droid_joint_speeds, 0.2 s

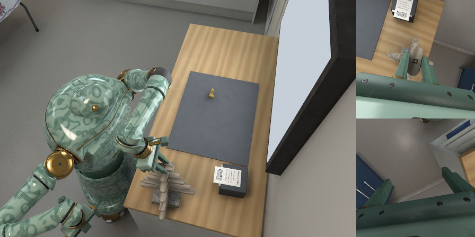R joints 78 97 -34 140 159 -130 100, 338 -367 121, 0 0 -100, 9 100 0, 110. L joints 153 -7 -92 74 -119 125 54, 515 -70 294, 46 18 -87, 34 -94 -1, 27. Torso joints 147. Base. Camera 770 -401 1239, -28 47 -84, 87 49 -1

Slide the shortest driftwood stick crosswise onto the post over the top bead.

[0.00, 0.00, 0.00, 0.00, 0.00, 0.00, 0.01, 0.00, -0.03, 0.00, 0.00, 0.03, -0.01, -0.02, 0.04, 1.00, 0.000, 0.000, 0.000, 0.00]
